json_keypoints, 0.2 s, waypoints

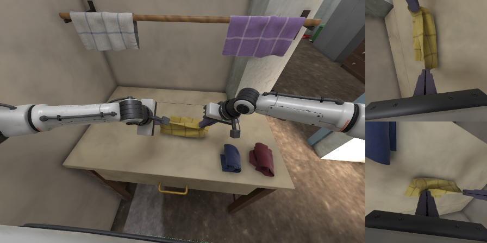R 559 -43 878, 34 40 -85, -14 92 38, 2. L 555 160 876, 57 -7 -82, -82 1 -57, 2. Base. Head 6 49. Camera 148 8 1359, 66 7 -75, 10 -100 0
{"right": {"points": [518.2, -91.2, 979.9, 560.1, -53.4, 873.4, 557.0, -32.9, 881.8]}, "left": {"points": [486.6, 168.3, 974.3, 546.4, 159.8, 870.1, 564.2, 159.6, 882.6]}, "base": [0.0, 0.0, 0.000], "head": [0.099, 0.850]}

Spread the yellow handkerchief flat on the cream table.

{"right": {"points": [464.0, -95.9, 948.2, 510.8, -59.7, 843.0, 506.8, -36.5, 852.2]}, "left": {"points": [431.2, 173.4, 940.9, 496.7, 164.8, 840.2, 512.5, 164.6, 852.5]}, "base": [0.4, 0.0, 0.000]}
